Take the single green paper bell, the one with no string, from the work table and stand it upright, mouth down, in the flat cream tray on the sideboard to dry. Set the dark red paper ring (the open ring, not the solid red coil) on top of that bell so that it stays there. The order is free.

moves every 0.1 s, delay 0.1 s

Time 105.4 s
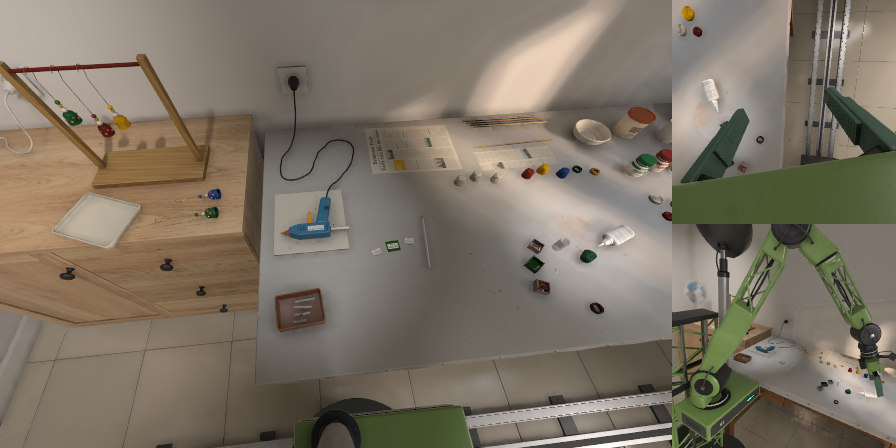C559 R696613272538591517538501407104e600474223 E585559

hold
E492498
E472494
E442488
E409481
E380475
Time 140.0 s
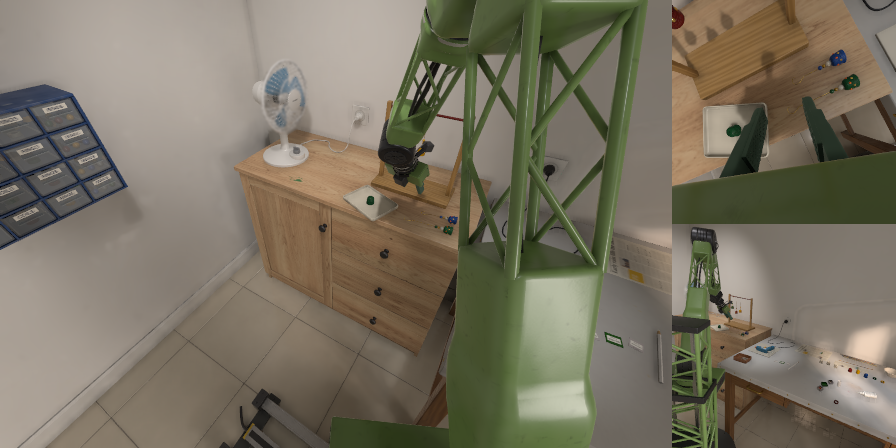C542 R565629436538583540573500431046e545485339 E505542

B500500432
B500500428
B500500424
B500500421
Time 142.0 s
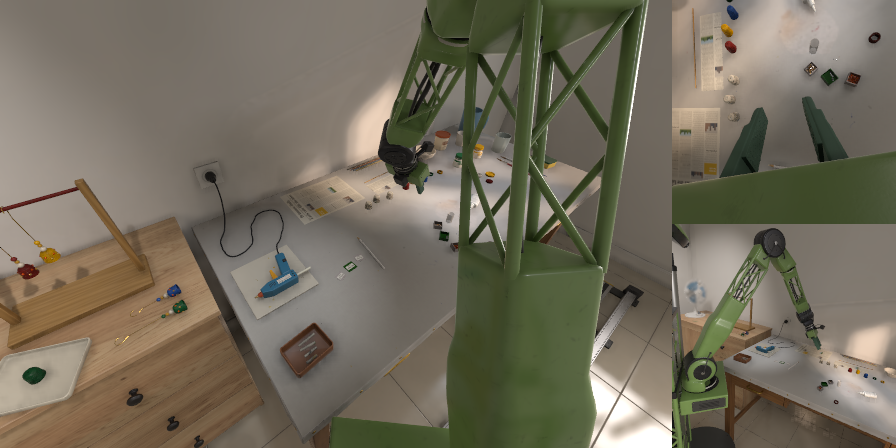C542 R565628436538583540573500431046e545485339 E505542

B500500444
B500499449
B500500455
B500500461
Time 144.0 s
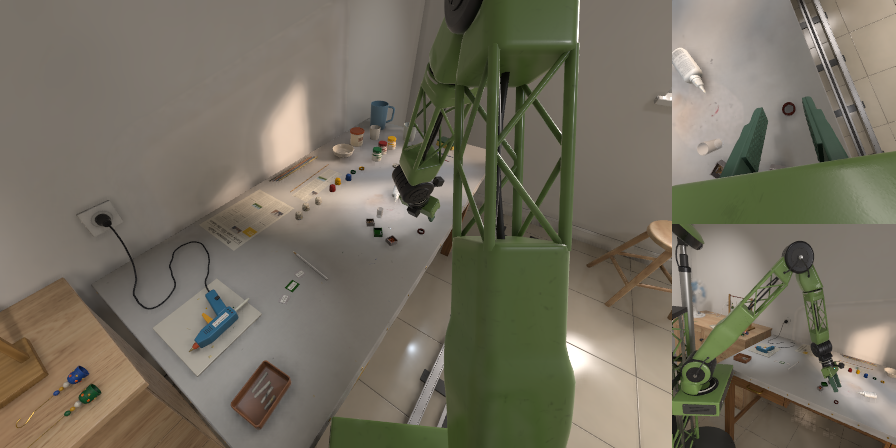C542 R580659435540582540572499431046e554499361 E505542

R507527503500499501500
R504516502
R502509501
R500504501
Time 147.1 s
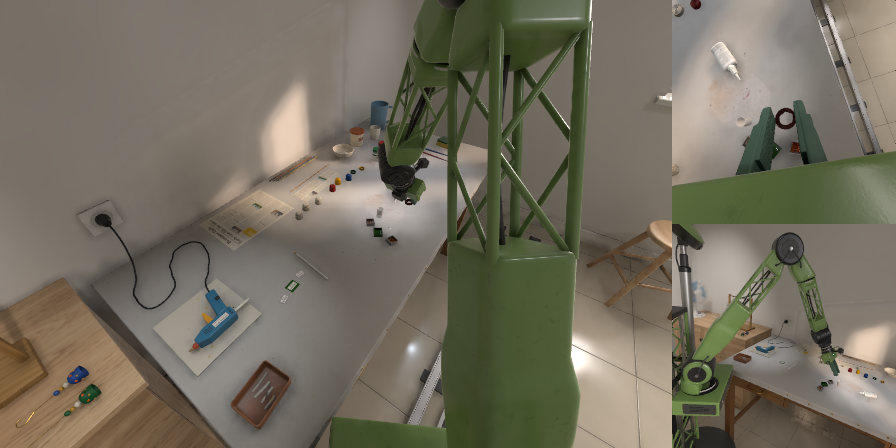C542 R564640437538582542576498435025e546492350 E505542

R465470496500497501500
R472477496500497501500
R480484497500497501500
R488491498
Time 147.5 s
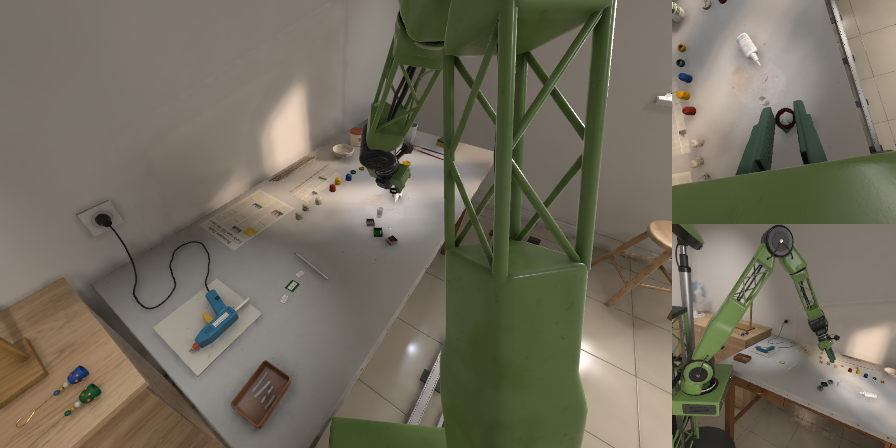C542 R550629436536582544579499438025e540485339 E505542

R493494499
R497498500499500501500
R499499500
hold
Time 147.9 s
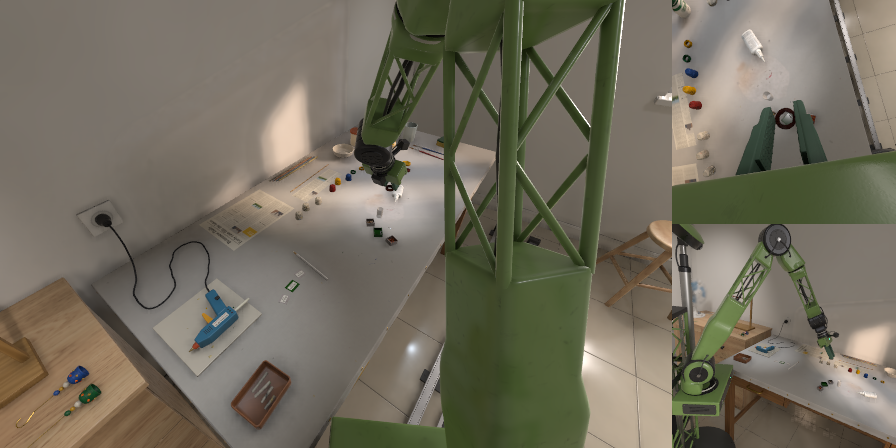C542 R548627435534583544579500439025e539484336 E505542

hold
B500500501
B500500505
B500500512
R499500500 B500500520
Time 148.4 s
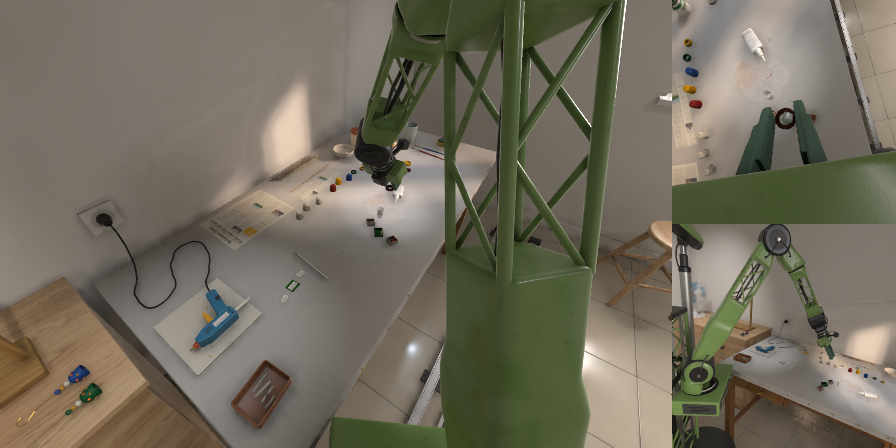C542 R548627435534583544579500439025e539484336 E505542

B499500527
B499500534
B499501540
B500501546
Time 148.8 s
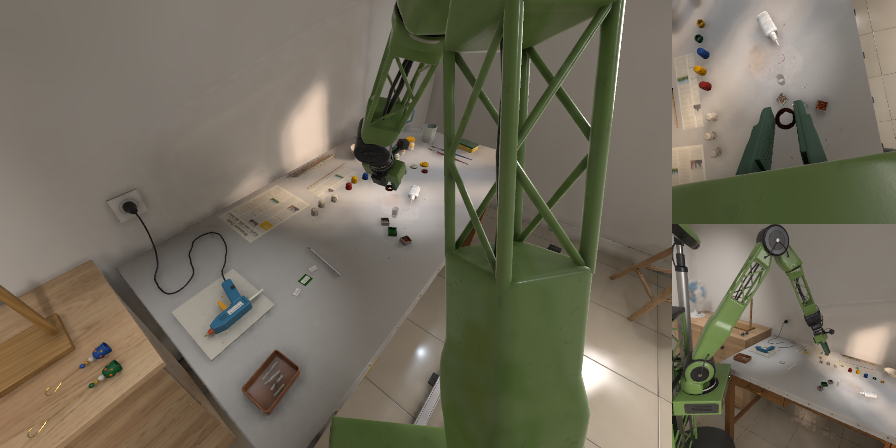C542 R547626435534583544579500439025e539484336 E505542

B499501551
B499500557
B499501562
B499501567
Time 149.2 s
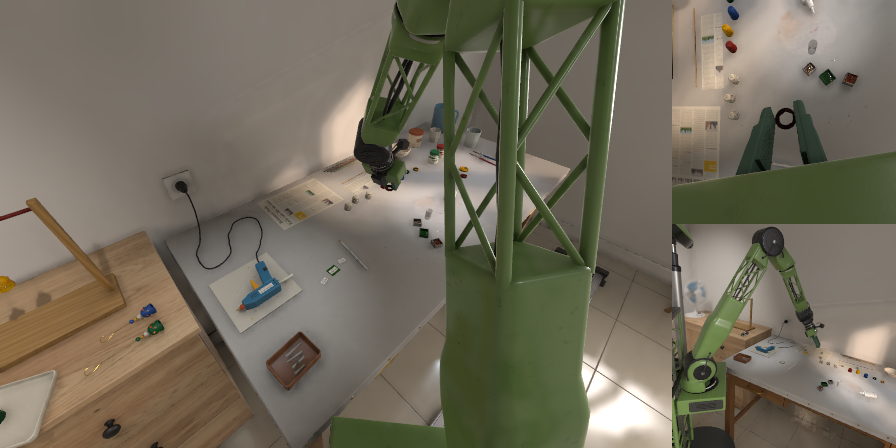C542 R547626435534583544579500439025e539484336 E505542

B499501571
B499501575
B499501578
B499502580
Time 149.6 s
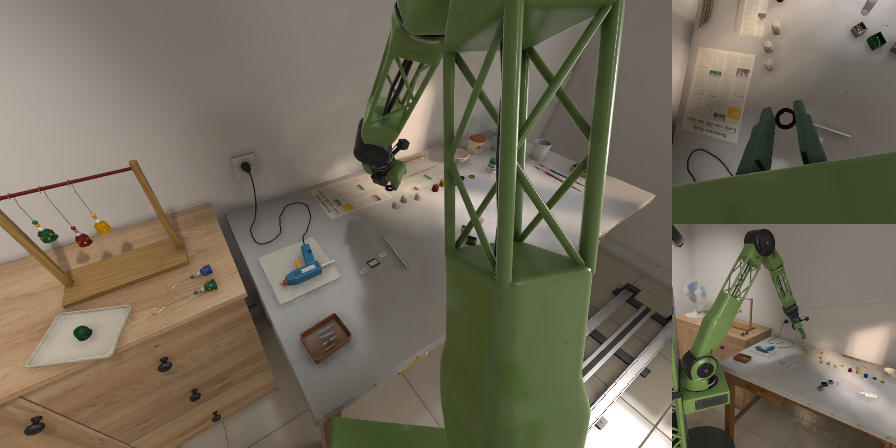C542 R547627435534583544579499439025e539484336 E505542

B499502582
B499502584
B499502586
B499502586
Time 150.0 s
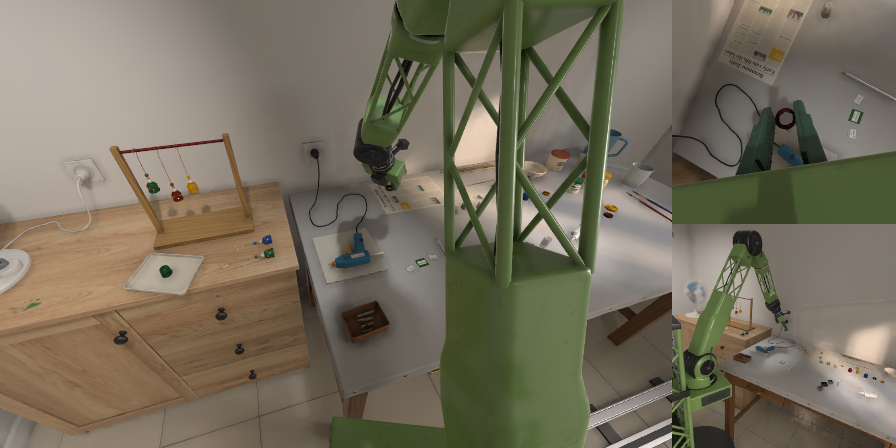C542 R547626435534583544579499439025e536484335 E505542

B500502586
B500502585
B499502584
B500502582
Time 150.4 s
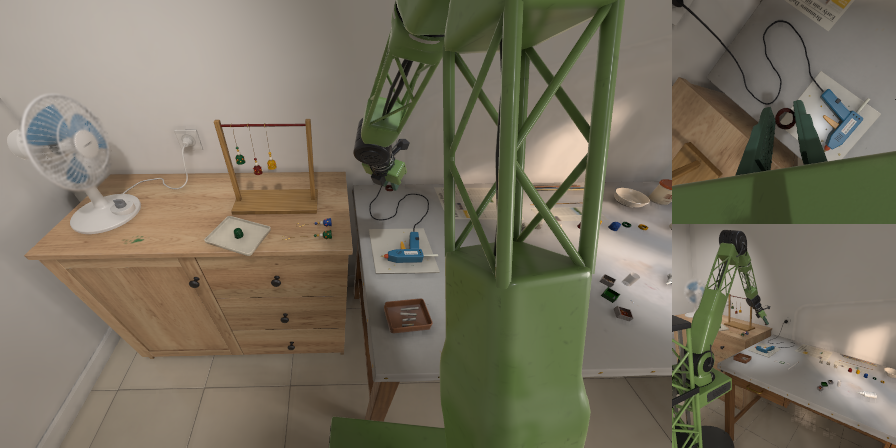C542 R547627435534583544579499439025e539484336 E505542

B500502580
B500502577
B500502574
B500501570
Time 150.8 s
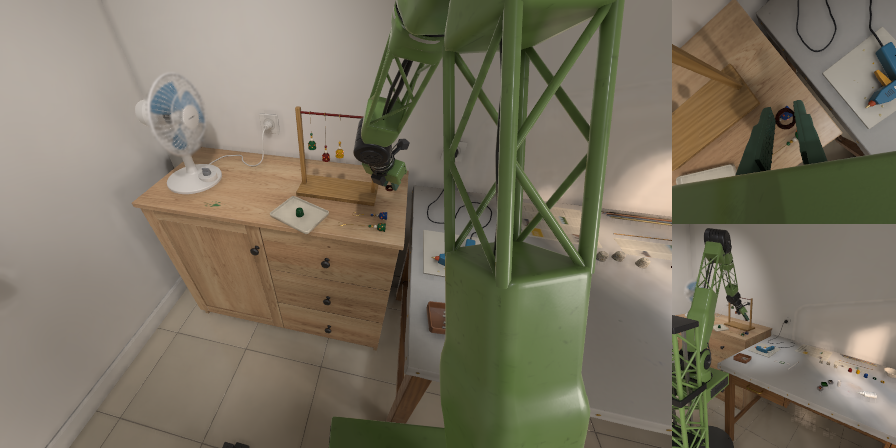C542 R547626435534583544579499439025e536484336 E505542

B501501565
B501501560
B500502555
B500501550
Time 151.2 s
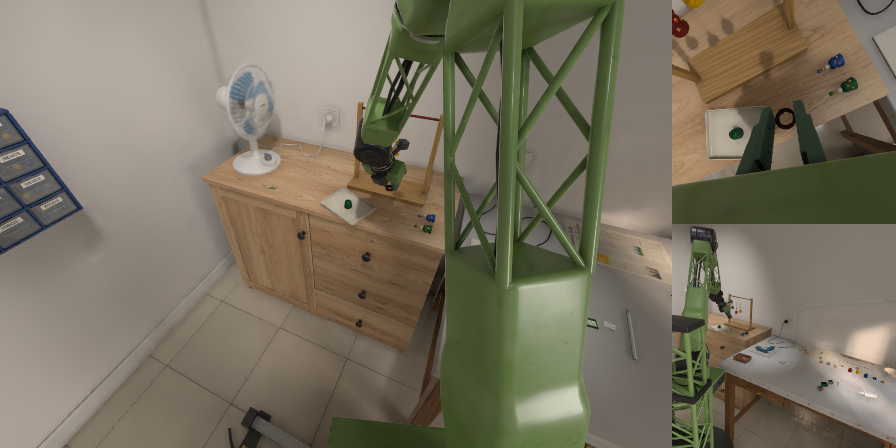C542 R547627435534583544579499439025e537484336 E505542

B500501545
B500501538
B501500532
B500500525
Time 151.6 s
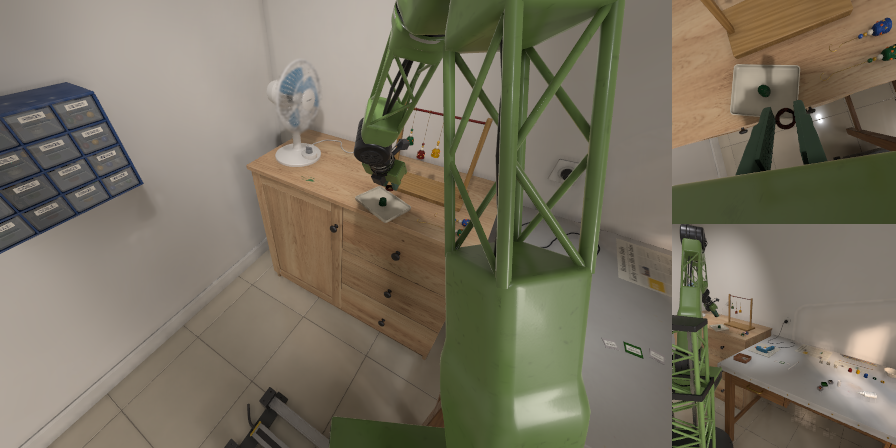C542 R548626435534583544579499439025e539484336 E505542

B500500518
B500500511
hold
hold
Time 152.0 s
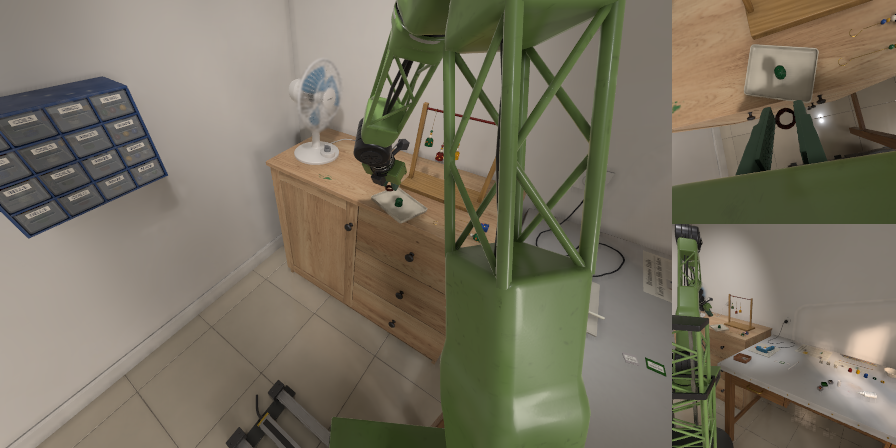C542 R548627435534583544579499439025e539484336 E505542

hold
hold
hold
hold
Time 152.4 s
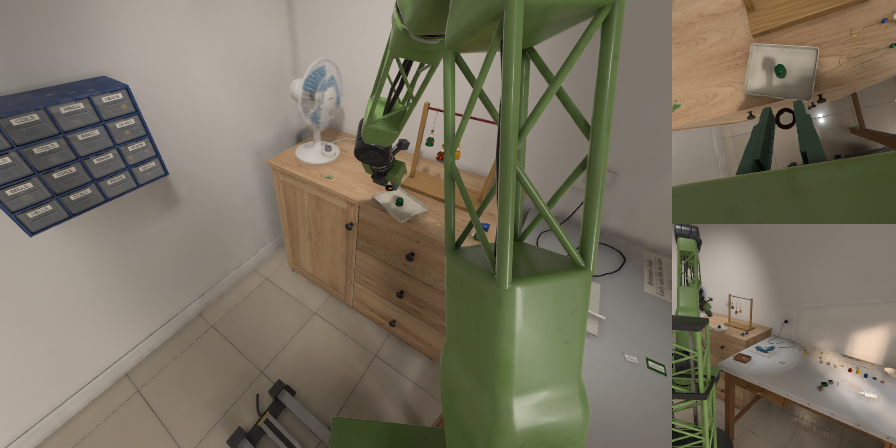C542 R547626435534583544579500439025e539484336 E505542

hold
R506505509
R512511519
R520518529
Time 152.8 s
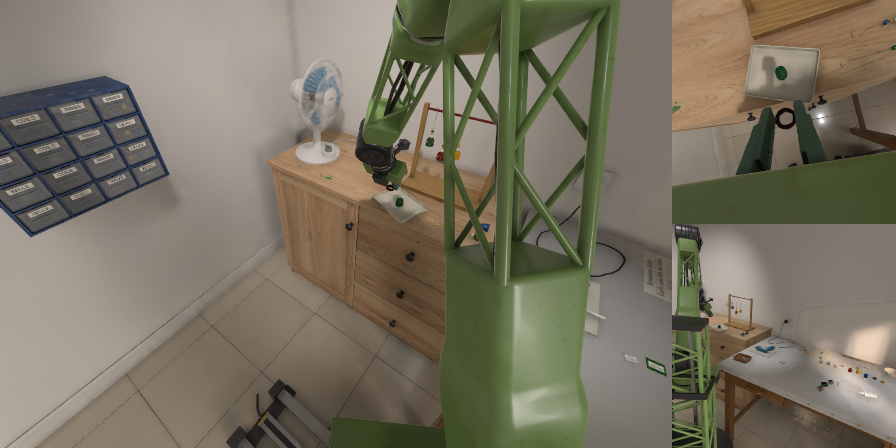C542 R549628438534583544579500439025e539485338 E505542

R525520533
R527524535
R525524532
R519520523
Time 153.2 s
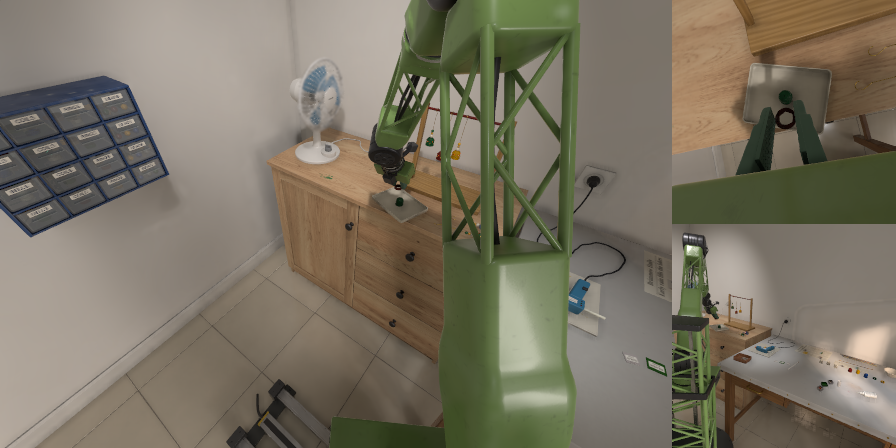C542 R559637452534583543579499439025e544492351 E505542

R513517515
R507515509
R505515506501500500500
R502512503
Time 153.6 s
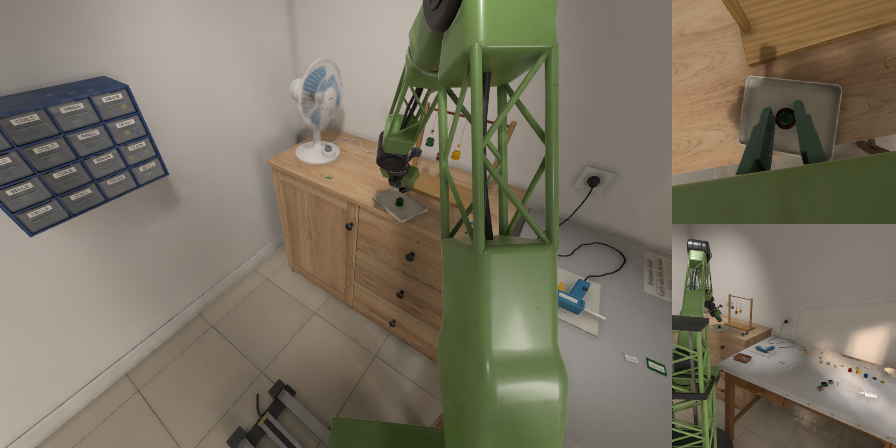C542 R565645458534583544579500439025e547499360 E505542

R500508501
R499504500
R500502499
hold
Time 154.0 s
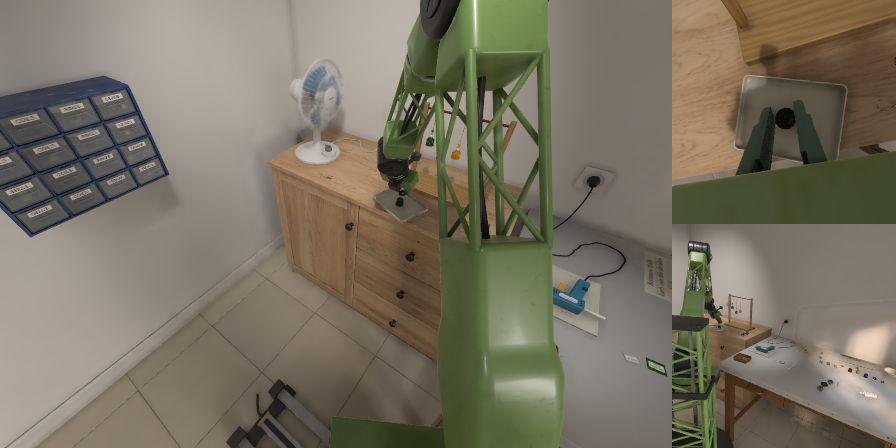C542 R565648458534583544579500439025e547501363 E505542

hold
hold
R499506501
R498512502
R498513502
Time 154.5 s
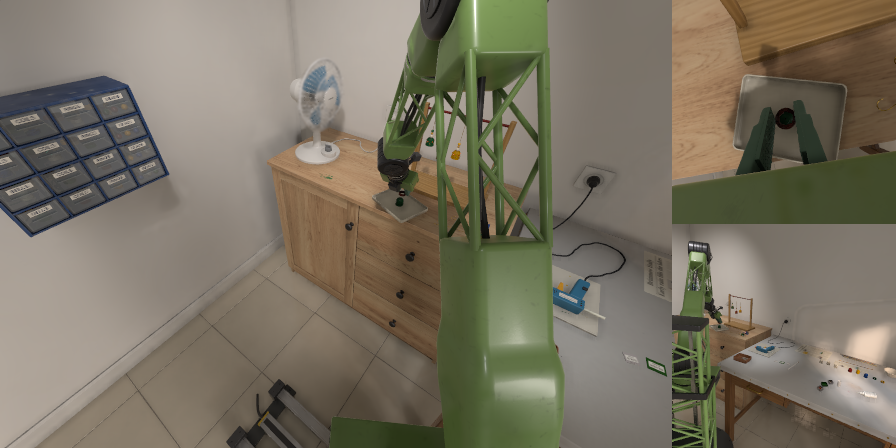C542 R565650458534583544579500439025e547503365 E505542

R499508500
hold
R500502500500500500513
hold
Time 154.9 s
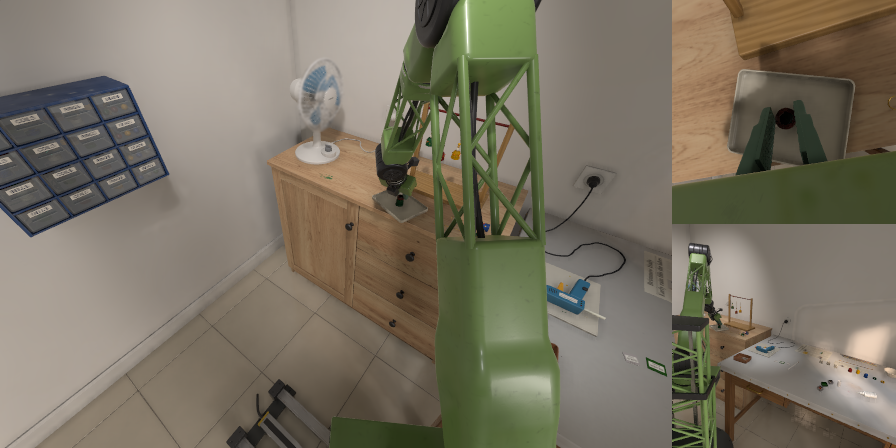C542 R564653458534583544579500439025e547504367 E505542

hold
hold
hold
hold
R497490496500500499512
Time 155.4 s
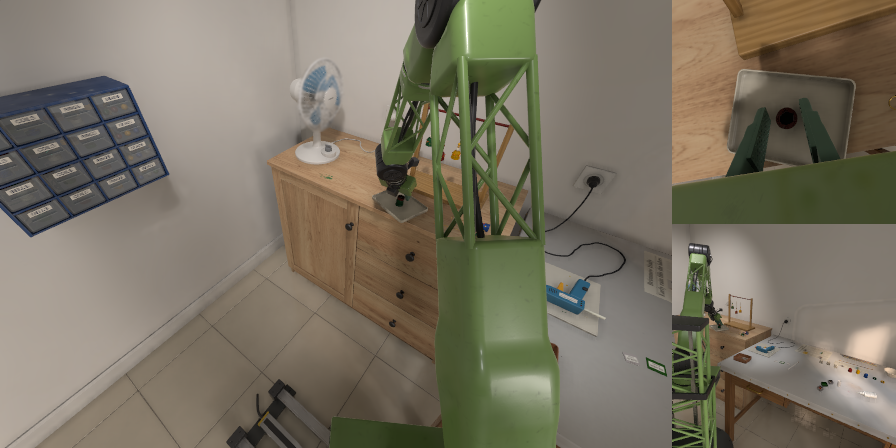C542 R564653458534583544579500439038e547504367 E505542

R493480491
R489470486
R489468484
R488465483
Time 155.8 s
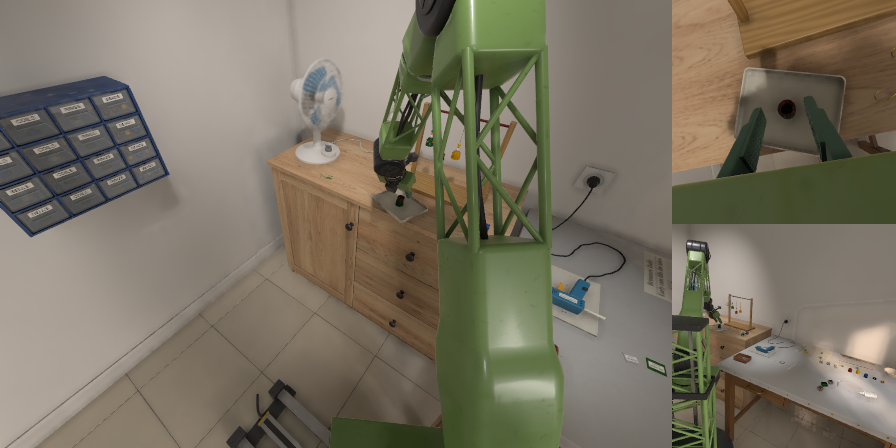C542 R561644454535583544579499439050e545496357 E505542

R487466484
R489473487
R492480490
R496488494
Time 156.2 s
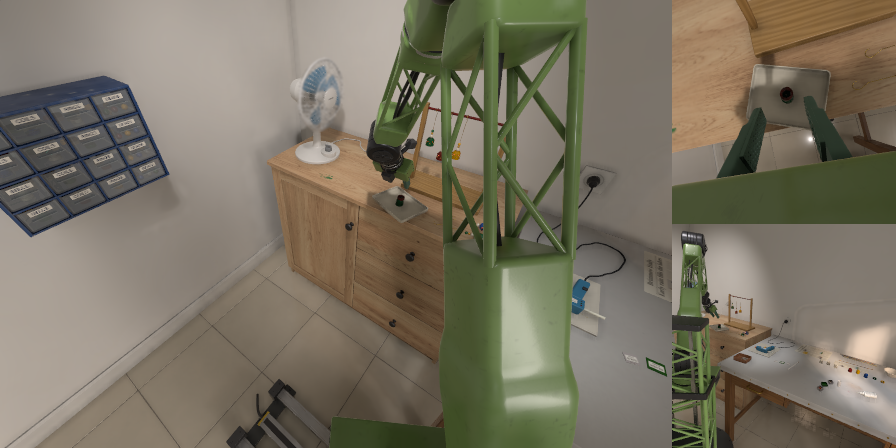C542 R556631448535583544579499439050e543489346 E505542

R497493497
R499498499
R499499499500500501500
hold
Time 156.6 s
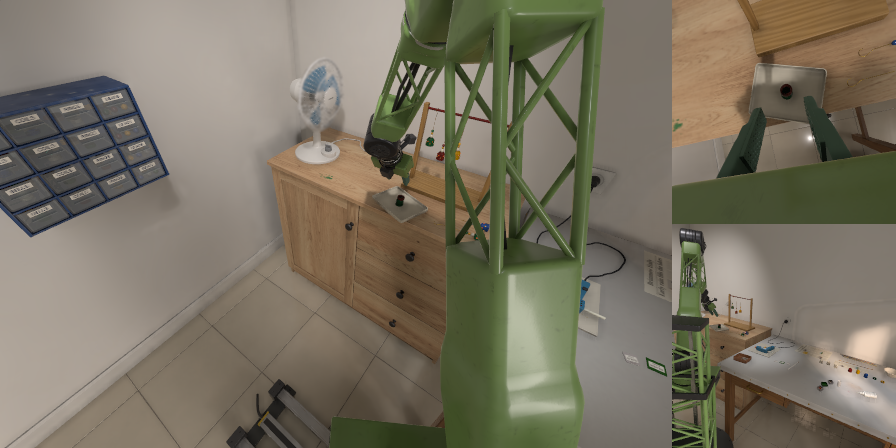C542 R555628447535583544579499439050e543488344 E505542

R500499500
hold
hold
hold
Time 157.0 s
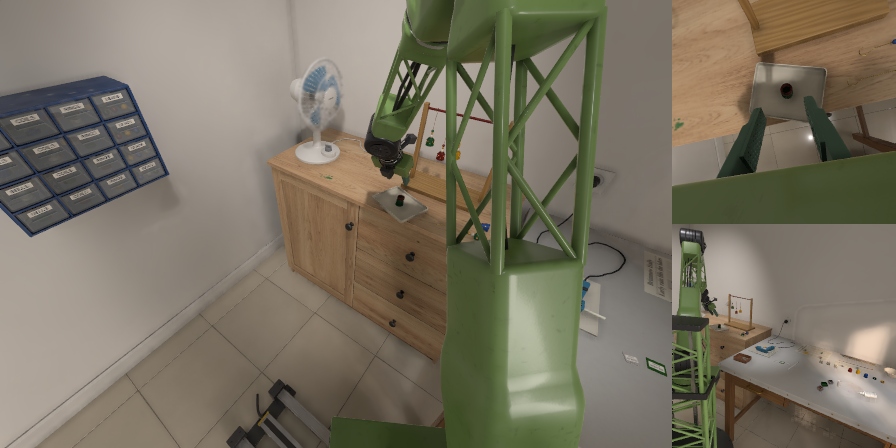C542 R555628446534583544579500439050e543488343 E505542

hold
hold
hold
hold
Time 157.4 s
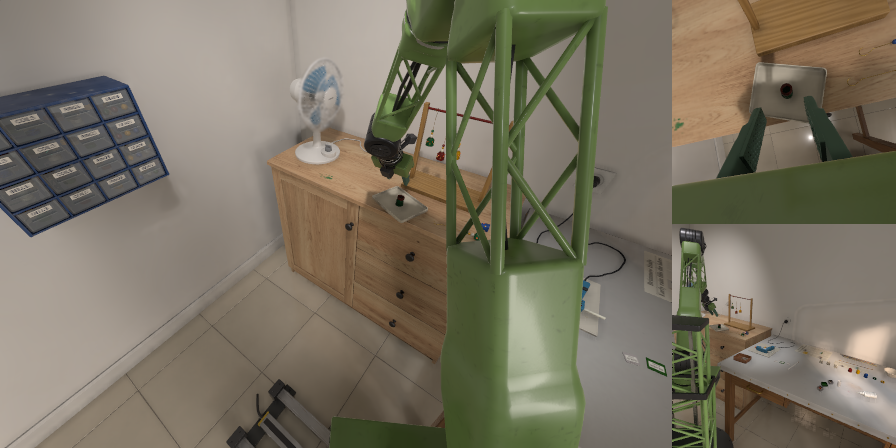C542 R555628446534583544579500439050e543488343 E505542

hold
hold
hold
hold
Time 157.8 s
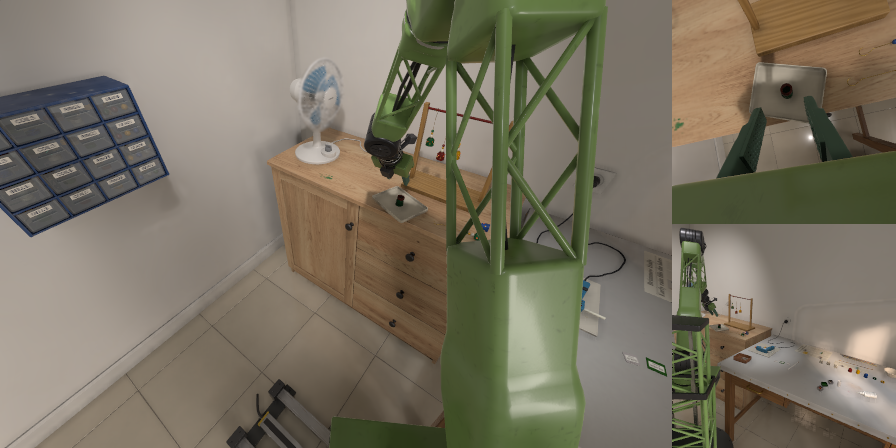C542 R555628446534583544579500439050e543488343 E505542

done
